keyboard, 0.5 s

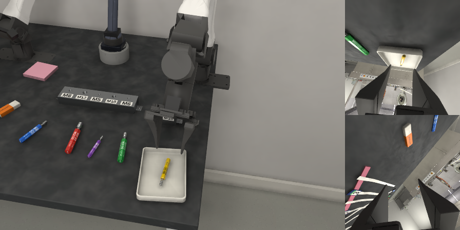R -522 478 717, -9 66 -75, 66 -53 -54, 75. L 16 535 497, -17 77 -62, 97 2 -25, 55. Camera 585, 3 66 75, 100 -4 0

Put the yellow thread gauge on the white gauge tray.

L> d4 r57 w15 k15 j4 z20
